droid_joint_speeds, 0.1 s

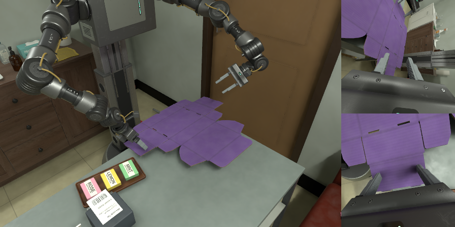R joints 67 47 -118 98 -22 -9 39, 452 -247 802, 16 42 -89, 99 -1 17, 96. L joints 79 14 -135 33 -47 88 54, 562 207 948, -47 -69 -55, -76 0 65, 48. Torso joints 848. Base. Camera 1193 -676 1609, -60 52 -61, 68 73 -5

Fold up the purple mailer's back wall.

[-0.24, 0.17, -0.08, 0.30, 0.85, -0.59, -0.72, 0.13, -0.06, -0.03, -0.05, -0.10, 0.12, 0.14, 0.08, 0.57, -0.001, 0.000, 0.000, 0.00]
